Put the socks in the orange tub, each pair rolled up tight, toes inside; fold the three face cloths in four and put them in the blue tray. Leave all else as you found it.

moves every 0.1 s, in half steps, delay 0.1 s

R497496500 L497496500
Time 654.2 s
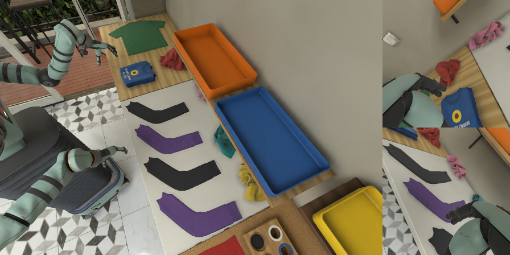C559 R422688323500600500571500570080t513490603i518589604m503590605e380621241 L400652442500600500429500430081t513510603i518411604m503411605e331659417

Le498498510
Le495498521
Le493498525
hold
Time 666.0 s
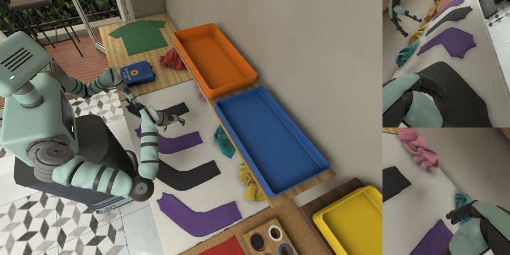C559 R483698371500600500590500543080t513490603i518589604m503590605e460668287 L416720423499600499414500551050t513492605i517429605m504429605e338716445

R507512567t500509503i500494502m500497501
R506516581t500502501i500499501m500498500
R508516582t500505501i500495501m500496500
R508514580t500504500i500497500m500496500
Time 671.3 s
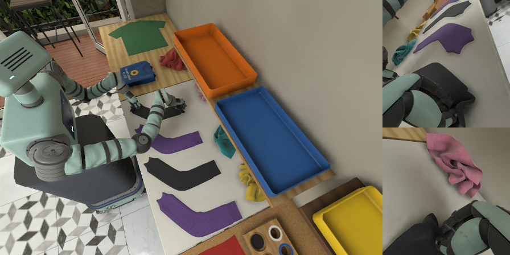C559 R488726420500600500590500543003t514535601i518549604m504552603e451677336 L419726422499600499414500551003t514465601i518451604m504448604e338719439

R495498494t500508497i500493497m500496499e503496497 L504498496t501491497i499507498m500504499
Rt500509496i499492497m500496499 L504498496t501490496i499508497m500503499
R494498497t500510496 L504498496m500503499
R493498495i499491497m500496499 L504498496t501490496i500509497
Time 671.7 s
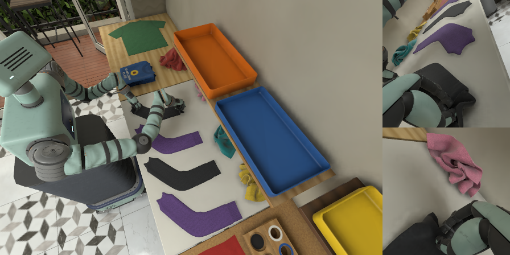C559 R487726419500600500590500543001t514536601i517549604m504549603e451676336 L420726421499600499414500551000t514464601i517451604m504451603e339719439

R493498495
Rt501510496 L502498496t501489496i500510497m500503500
R496498496t501511496i500490497m500496499 L504498496
R496500496 Li499510496m500504499
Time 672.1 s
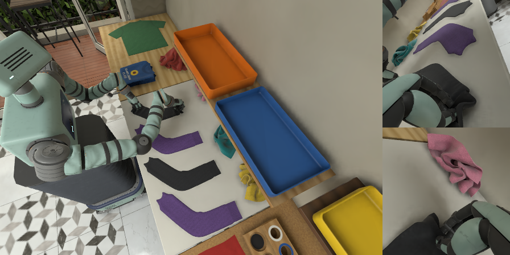C559 R486726419500600500590500543000t514536601i517549604m504549604e451677335 L421726421500600499414500551000t514464602i518451604m504452604e340719439

Lt501488495i499511496
Rt501512495i500489496m500495498 Lt501487495
R499500499
Lm500504499
Li500512495
Lt501487494
Lm500504498
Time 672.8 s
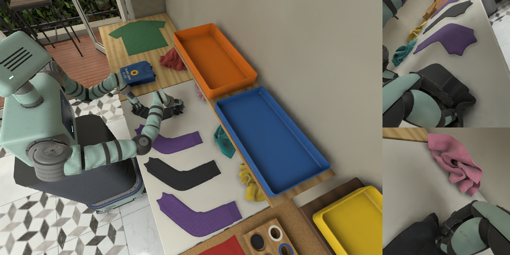C559 R486726419500600500590500543000t514536602i518549604m503548604e451677335 L421726421499600499414500551000t514464602i518452605m504453604e340719439

Lt501486494m500504498
R499498499 L499496499
R499486499 L499484499
R499470499 L499472499
R499462499 L499464499
R499458496 L499460496
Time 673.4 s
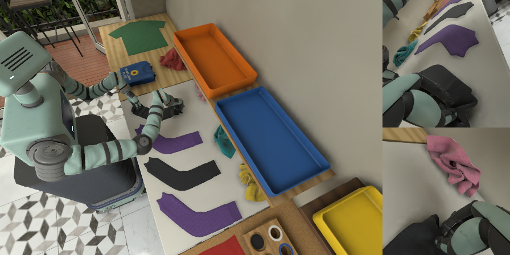C559 R486723419500600500590500543000t514536602i518549605m503548604e452676334 L421723421499600499414500551000t514464602i519452605m503454604e342718441

R502450485i499489496 L505450485e540486526
R505440473 L514440474e557480530
R509436468 L517436468e565470536
R510434469t501513495i499488496 L517434468e568464539
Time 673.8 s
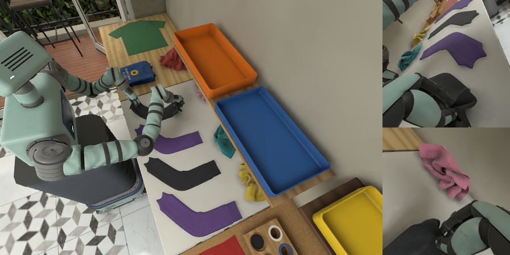C559 R487713416500600500590500543000t514536602i518549605m503547604e455673331 L423713418499600499414500551000t514464602i519452605m503454604e350714448

R509434468 L516434470e569458537
R509434468 L514434468e571454533
R507434469t501514494i500488495m501495499 L514434468e571448530
R507440472 L514440471e564448526
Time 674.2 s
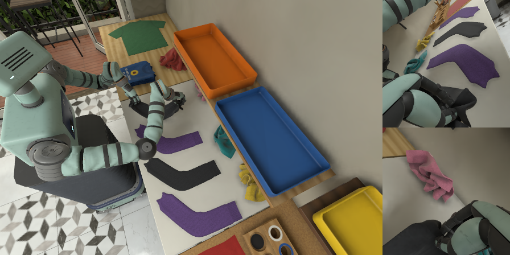C559 R489699409500600500590500543000t514536603i517549605m503547604e459668325 L426699411499600499414500551000t514464602i519452605m503454604e365705456

R505462482t501515494i500487495 L508460482e538468512
Rm500494498
L499496499
R497496500m500494497
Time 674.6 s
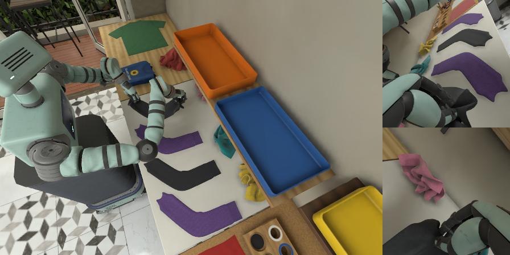C559 R490691406500600500590500543000t515536603i518549605m504547605e461664323 L428691408499600499414500551000t514464602i519452605m503454604e374697459

Rt501516493i499486494
hold
hold
L499498496
hold
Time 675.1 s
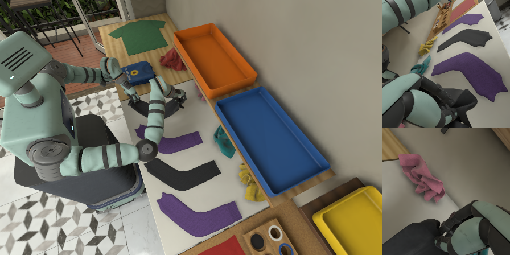C559 R490691406500600500590500543000t515536603i519549605m504546605e461664323 L428691408499600499414500551000t514464602i519452605m503454604e374697459

hold
L499496499
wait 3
B500495500
B501485500
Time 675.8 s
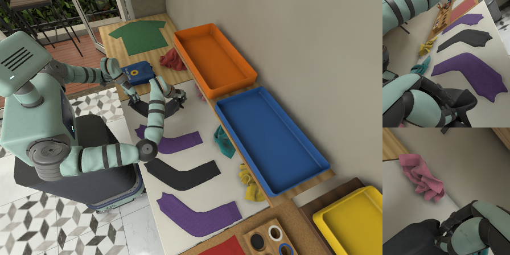C559 R490691406500600500590500543000t515536603i519549605m504546605e461664323 L429691407499600499414500551000t514464602i519452605m503454604e374697459

B502474501
B502464501
R503498489 B503455501
B504447502
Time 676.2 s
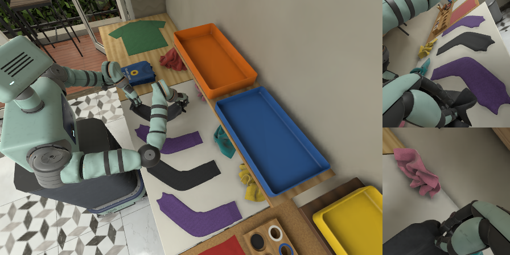C559 R495691397500600499590500543000t515536603i519549605m504546605e465664313 L433691399500600499414500551000t514464602i519452605m503454604e379697450

B504441502
B503437502
B504435502
B504434502
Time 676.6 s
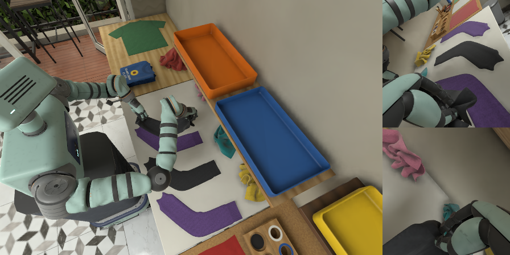C559 R506691375500600500590500543000t515536603i519549605m504546605e477664292 L444691376499600499414500551000t514464602i519452605m503454604e389697427

B504436501
B504439501
B504445502
B503453502
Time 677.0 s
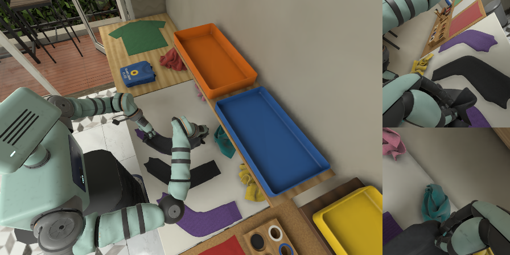C559 R519691350500600500590500544000t515536603i519549605m504546605e490664267 L457691351499600499414500550000t514464602i519452605m503454604e402697402

B502461501
B501471500
B501482500
hold
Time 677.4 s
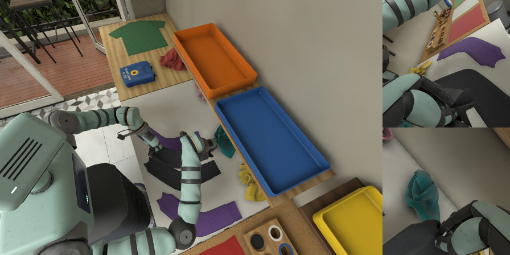C559 R527691335500600500590500544000t515536603i519549605m504546605e498664252 L465691335499600499413500550000t514464602i519452605m503454604e409697387

hold
hold
hold
hold
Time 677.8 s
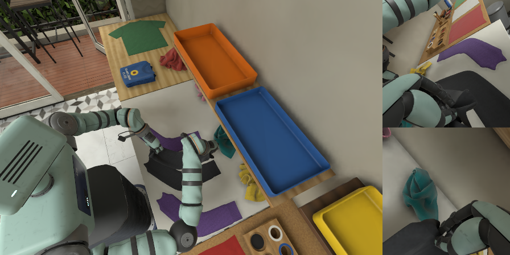C559 R527691334500600500590500544000t515536603i519549605m504546605e499664251 L465691335499600499413500550000t514464602i519452605m503454604e410697385

hold
hold
hold
hold
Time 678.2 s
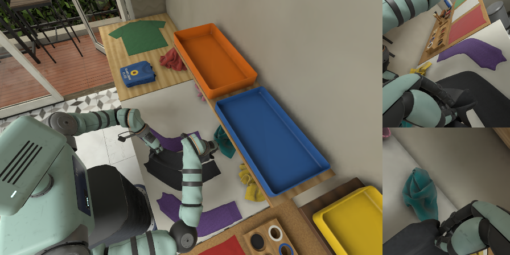C559 R527691334500600500590500544000t515536603i519549605m504546605e499664250 L465691334499600499413500550000t514464602i519452605m503454604e410697385

hold
hold
hold
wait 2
R497498470 L496498474
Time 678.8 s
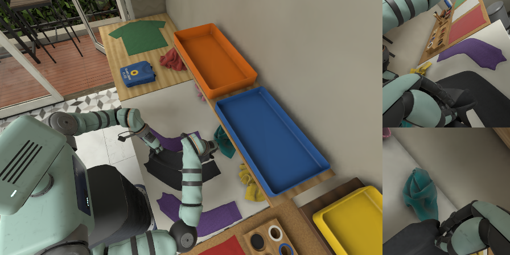C559 R527691334500600500590500544000t515536603i519549605m504546605e499664250 L465691334499600499413500550000t514464602i519452605m503454604e410697385

R497498443500502500500 L494500449500502500500
R497498432 L493498436e532500476
R497500432500504500500 L494498437501504499500e534502472
R499500433 L493500439e534500472
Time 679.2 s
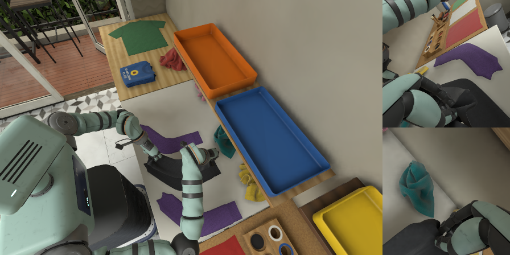C559 R527691323500600500590500543000t515536603i519549605m504546605e500666241 L464691324500600499414500551000t514464602i519452605m503454604e415697383

R497500435 L493500442500502500500e535498470
R496498436500502500500 L491498443500502500500e533498468
R496500436500504500500 L493500442500504500500
R497500435 L493498442
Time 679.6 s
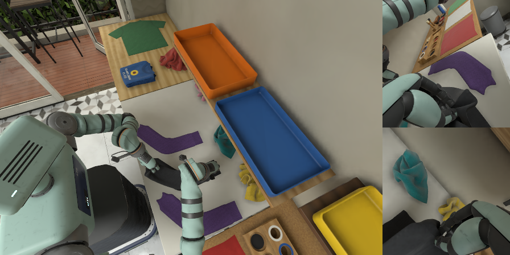C559 R526692308501600501591499541000t515536603i519549605m504546605e501667227 L463692311500600500415500553000t514464602i519452605m503454604e422696376

R499502439499502501500 L493502444500502500500
R498514459499502501500 L495516462e503520465
R497528479 L495530480
R496536490 L495536488
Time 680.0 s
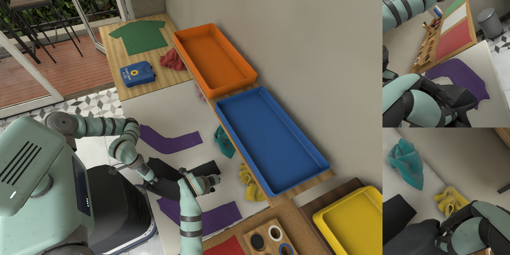C559 R526695297500600500592500540000t515536603i519549605m504546605e499668216 L462695301500600501416499554000t514464602i519452605m503454604e427696369

R496534493 L496532493
R496520496 L496518496
L497504497
hold
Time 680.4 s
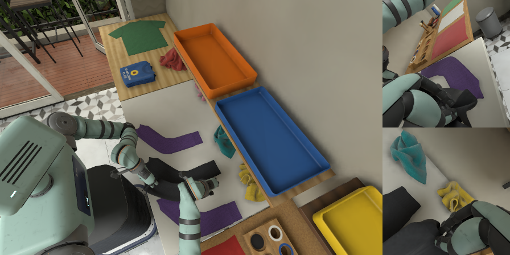C559 R526701296500600500592500540000t515536603i519549605m504546605e497671213 L462701300500600500416499554000t514464602i519452605m503454604e422703366

hold
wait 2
R497496503 L497498503
hold
R497496503 L496496501
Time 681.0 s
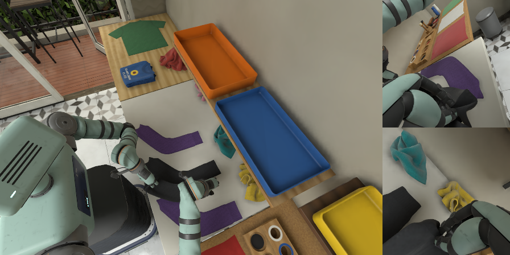C559 R526701296500600500592500540000t515536603i519549605m504546605e497672213 L462701300500600500416499554000t514464602i519452605m503454604e422703366

hold
hold
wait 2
R498514513 L498514513e473518500
R497530524 L499530525e452530506
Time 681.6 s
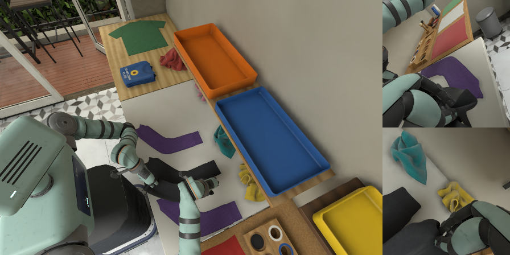C559 R526701296500600500592500540000t515536603i519549605m504546605e497671213 L462701300500600500416499554000t514464602i519452605m503454604e422703366

R499536528 L499538531e447530510
R500536530 L499536531
R500532530 L500530530
R499524528 L499526528
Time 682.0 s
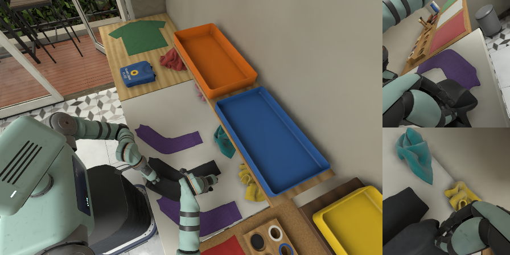C559 R526709302500600500592500540000t515536603i519549605m504546605e496676219 L462709306500600500416500554000t514464602i519452605m503454604e411709368

R499522528 L499524528
R499522531 L500524530
R499522531 L500524530
R500522530 L500522530
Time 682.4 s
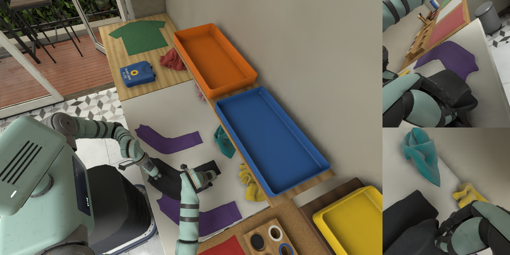C559 R527715309500600500592500540000t515536603i519549605m504546605e496680225 L462715312500600500416500554000t514464602i519452605m503454604e403711372

R500520527 L499520528
R499516525 L499516525
R499514525 L499514525
R500514524 L499514525
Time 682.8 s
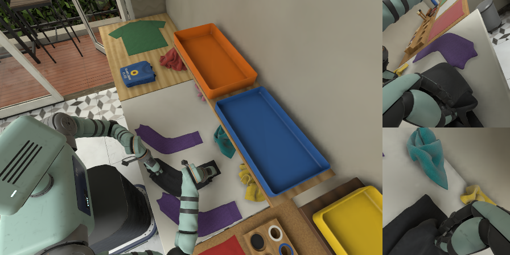C559 R527720315500600500592500540000t515536603i519549605m504546605e495682231 L463720319500600500416500554000t514464602i519452605m503454604e396711375

R499514525 L500514527e476502506
R500512524 L500514524
R499506514 L499506514
L498500504
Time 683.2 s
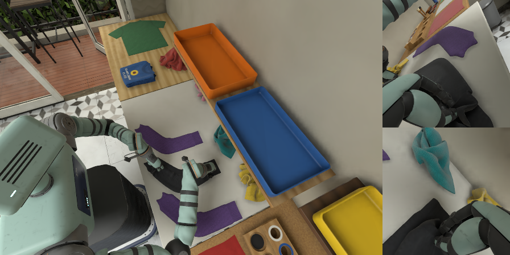C559 R527724321500600500592500540000t515536603i519549605m504546605e494683237 L463724325500600500416500554000t514464602i519452605m503454604e391711377

hold
hold
hold
hold
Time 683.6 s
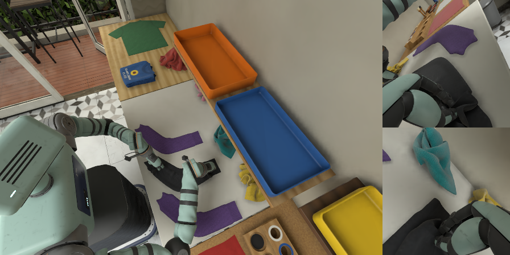C559 R527724321500600500592500540000t515536603i519549605m504546605e493683238 L463724325500600500416500554000t514464602i519452605m503454604e391711377

L499498499
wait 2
R497500503 L498500504
R497502508t500516493 L497502508
R500500508t500511495i498490496m500496498 L494500508t500491496i498510497m500502499
R504498504t498501499i499497498m500501499 L494498505t499501500i499502499m500498500
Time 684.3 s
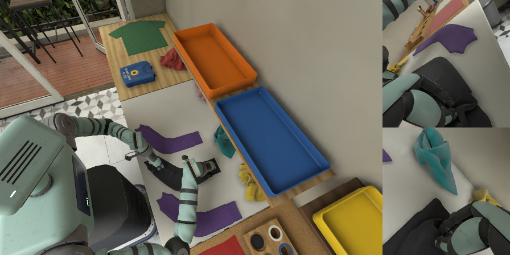C559 R527725322500600500592500540000t515536603i519548605m504546605e493683239 L463725326500600500416500554000t514464602i519452605m503454604e390711378

R504498502t498493501i499502500m500505500 L494498503t498508502i499498501m500495502
R504498502t498492501i500502500 L494498503t499509502i500497500m500494502
R504498502t499488501i500507501m500507501 L494498503t499513502i500493501m500493502
R504498502t499491501i500504501m500503501 L494498503t500506501i500496500m500497500
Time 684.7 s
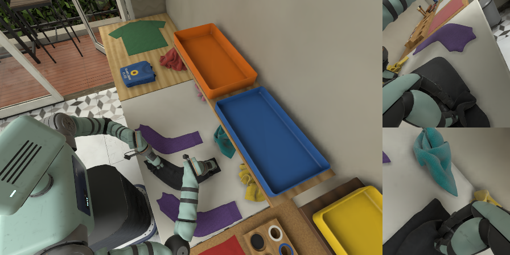C559 R528725323500600500592500540006t513531604i517549605m504550604e493683240 L462725327500600500416500554007t513469604i518450605m503450605e388711378

R504498502t499488500i500509500m500506500 L494498503t500507500i500492500m500494500
R504498502t500493500i500506500m500503500 L494498503t500501500i500496500m500497500
R504498502t500490500i500511500m500507501 L493498501t500506500i500491500m500492500
R503498500t500494500i500507500m500503500 L493498501t500502500i500495500m500496500
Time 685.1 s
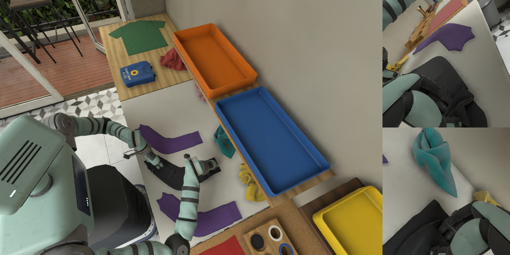C559 R530725324500600500592500540023t512520604i517556605m504555605e493682241 L461725328500600500416500554021t513477605i518443605m503444605e387711379

R503498500t500491499i500510499m500507500 L494498503t500507500i500491499m501491499
R504496502t500494500 L494498503t500502500i500496500m501495500
R504496502t501491500i500507500m500509500 L494498503t500507500i499491499m501490499
R504498502t501493500i500502501m500507500 L493498501t500504500i500496500m500494500
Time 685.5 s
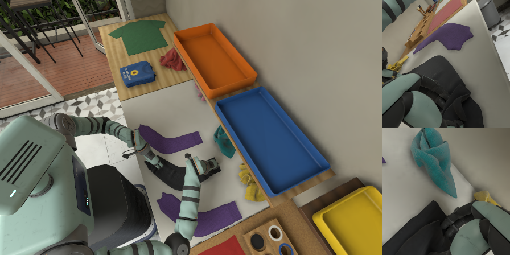C559 R531725324500600500592500540039t512512604i518566605m503561605e493682241 L460725329500600500416500554034t512482605i518435605m504437605e386710380

R506498500t501497500i500501501m500506500 L493498501t500508500i500493500m500491500
R506496500t500498500i500501500m500504500 L493498501t500504500i500499500m500495500
R504496502t500497500i500503500m500504500 L494498503t500507500i500498501m500492500
L494498503
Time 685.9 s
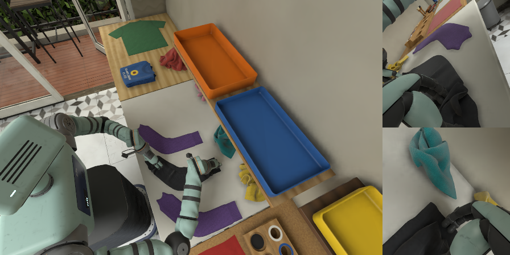C559 R532725325500600500592500540050t513506604i518569605m503569605e494682242 L458725329500600500416500554047t512488605i518429605m504428605e384710380

R500498500t500499500 Lm499496500
hold
R499496499t500501501 Lm499500500
Lm500501501
Rt500502501 Lm500502501
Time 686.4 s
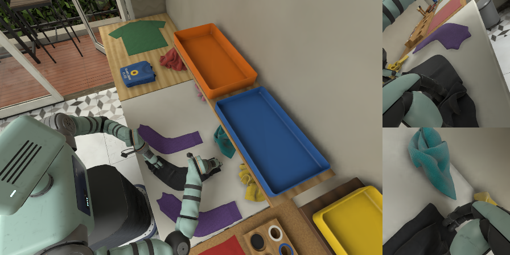C559 R533725325500600500592500540054t513505604i518572605m503572605e494681243 L458725330500600500416500554055t512493605i518427606m503424605e383710380

Li500502500m500503501
Rt500502500 Li500502499m500503500
R499494499 L497496500m500503500
R499480499t500502500 L491482502m500503500
R499464499 L488468505
R499456499 L487462506i500499501
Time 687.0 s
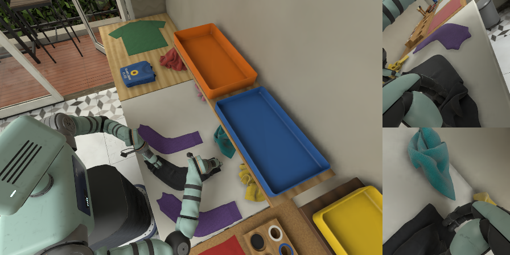C559 R533723325500600500592500540052t513507605i518572605m503572605e494681242 L457724330500600500416500554052t512493605i518429605m503428605e384709381

R497456494t500500499 L485462508
R494460467 L484462506i500499500e508486517
R490466439e513490440 L486466505
R489470423 L493478501
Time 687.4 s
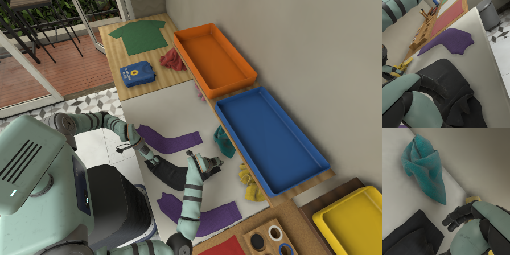C559 R532715322500600500592500540051t513508604i518572605m503572605e496678239 L454716332500600500416500554052t512493605i518428606m503429605e385706386

R491470422
R489470423
R488470424
R488468424
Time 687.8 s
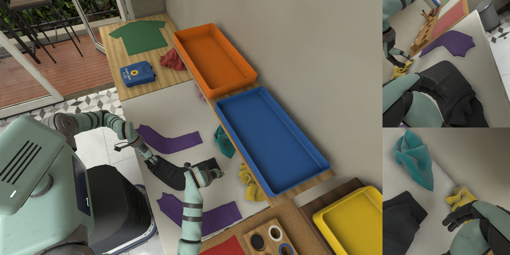C559 R530709306500600501592499540052t513507604i518572605m503572605e497676223 L454713332500600500416500554052t512493605i518428605m503429605e386705387

R489472429
R494482454
hold
hold
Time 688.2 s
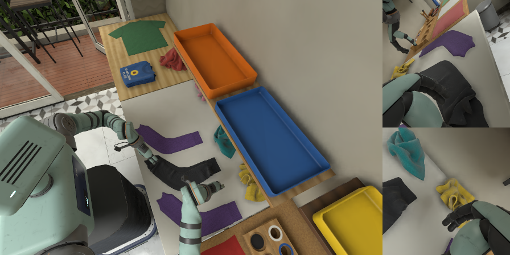C559 R528704292500600500592500540052t513507604i518572605m503572605e496673210 L454713332500600500416500554052t512493605i518428605m503429605e386705387

hold
L510504493t500498500i500502500m500502500
L523512484t501496500i500503500
L529516482t500499500m500502500
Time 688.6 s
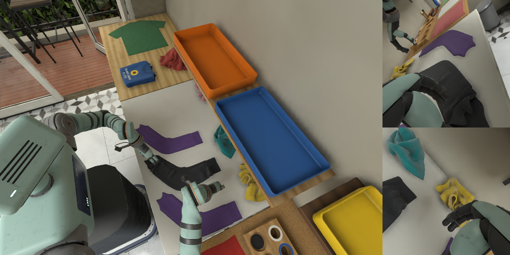C559 R528704293500600500592500540052t513507604i518572605m503572605e496673210 L455714332500600500416500554052t512493605i518429605m503429605e387705387

L531516483t500496500i500505500m500504500
L529516482i500503500m500502499
L526516484t501490499i500506500m500504499
L515516489t500498500i500501500m500502500
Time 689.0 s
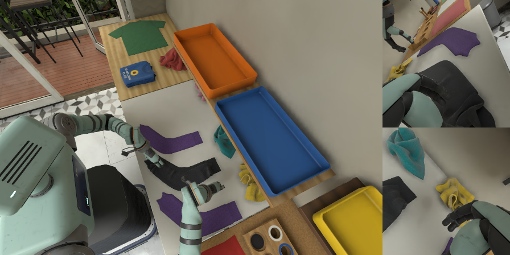C559 R528704292500600500592500540052t513507604i518572605m503572605e496673210 L462718328499600500416499554044t513489605i518433605m503433605e392707382

L504514496t500494499i500505500m500503500
L499514499t500503500i500499500m500500501
L497514500
L497514500m500499500
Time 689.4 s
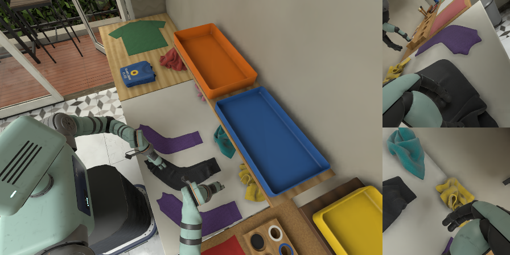C559 R528704292500600500592500540052t513507604i518572605m503572605e496673210 L464722327500600500416499554035t513484604i518437605m503435605e392709380

L497514500e489510488
hold
L497500500t500503500i500497500m500497500
L496500501i500496500
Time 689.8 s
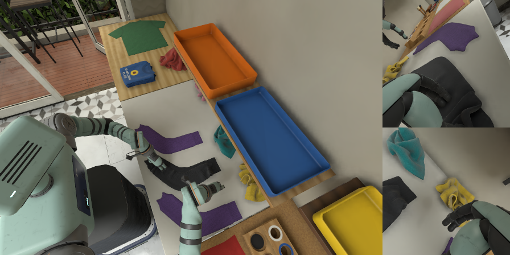C559 R528704292500600500592500540052t513507604i518572605m503572605e496673210 L464725327500600500416500554040t513487604i518435605m503434605e390711378

L494500503i500496500m500496500
L494500503t500504500i500494500m500494500
L494500503t500502500
L494500503t500505500i500492500m500492500
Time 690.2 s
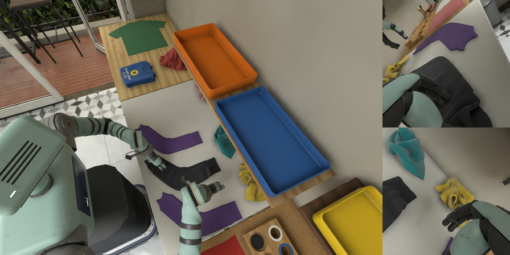C559 R528704292500600500592500540052t513507604i518572605m503572605e496673210 L463725327500600500416500554046t513490604i518431605m503431605e389711378

L494500503t500502500m500495501
L493500504t500506500i501491500m500492501
L493500504t500503500i501495500m500495501
L493500504t500506500i501492499m500492500
